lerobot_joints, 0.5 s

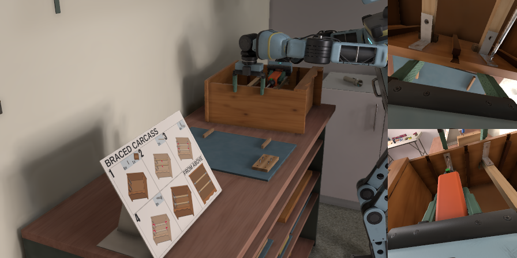R joints 93 40 -85 97 -57 28 -51, 541 -19 174, 20 90 -39, 98 -21 0, 42. L joints 115 15 -98 50 -83 89 -67, 642 159 176, 1 1 -100, -98 20 -1, 110. Torso joints 466. Base. Camera 451 2079 750, 21 -91 -36, -98 -21 -2
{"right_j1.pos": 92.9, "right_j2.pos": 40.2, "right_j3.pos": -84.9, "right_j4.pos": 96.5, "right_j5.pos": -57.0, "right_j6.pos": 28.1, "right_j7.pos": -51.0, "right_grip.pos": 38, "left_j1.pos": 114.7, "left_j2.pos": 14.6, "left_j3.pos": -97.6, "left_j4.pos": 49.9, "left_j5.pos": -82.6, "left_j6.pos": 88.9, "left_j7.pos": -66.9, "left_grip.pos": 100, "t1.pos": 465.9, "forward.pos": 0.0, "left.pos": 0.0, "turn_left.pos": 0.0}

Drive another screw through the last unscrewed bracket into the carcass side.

{"right_j1.pos": 92.7, "right_j2.pos": 40.3, "right_j3.pos": -84.9, "right_j4.pos": 96.9, "right_j5.pos": -56.9, "right_j6.pos": 28.1, "right_j7.pos": -51.1, "right_grip.pos": 29, "left_j1.pos": 114.7, "left_j2.pos": 14.6, "left_j3.pos": -97.7, "left_j4.pos": 49.9, "left_j5.pos": -82.6, "left_j6.pos": 88.9, "left_j7.pos": -66.8, "left_grip.pos": 100, "t1.pos": 466.0, "forward.pos": 0.0, "left.pos": 0.2, "turn_left.pos": 0.0}
